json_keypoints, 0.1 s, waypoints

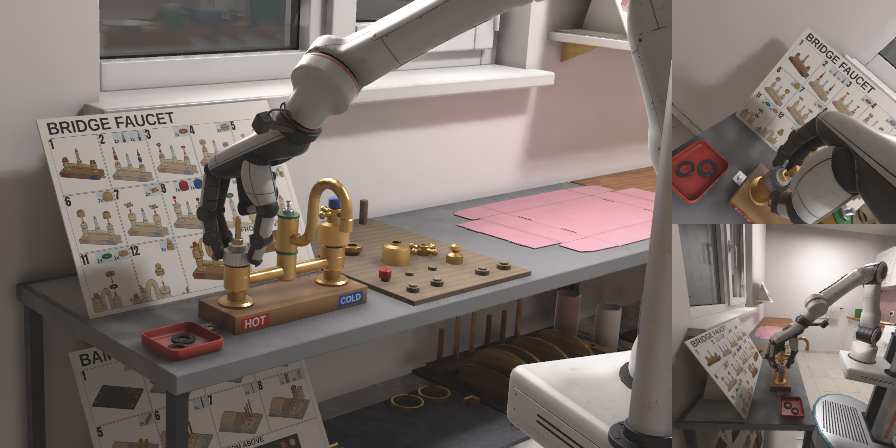R 511 433 111, -1 1 -100, 88 47 -1, 31, tips 18 39 177, 35 92 179, 8 90 178, -14 61 79, -31 60 72. Base. Camera -927 921 559, 88 -39 -26, -39 -92 4
{"arm": {"points": [512.4, 431.3, 230.6, 488.4, 420.9, 110.7, 533.1, 444.6, 110.4], "thumb": [18.4, 39.4, 176.5], "index": [34.7, 92.1, 178.6], "middle": [8.5, 90.4, 177.5], "ring": [-14.0, 60.5, 79.1], "little": [-31.2, 59.6, 71.9]}, "base": [0.0, 0.0, 0.000]}

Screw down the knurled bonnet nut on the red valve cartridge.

{"arm": {"points": [511.9, 431.0, 230.3, 485.0, 419.2, 110.5, 535.5, 445.7, 110.1], "thumb": [18.8, 35.4, 176.4], "index": [34.7, 96.1, 178.5], "middle": [8.5, 94.3, 177.5], "ring": [-14.2, 60.8, 78.9], "little": [-30.7, 59.6, 71.7]}, "base": [-0.2, 0.1, 0.000]}
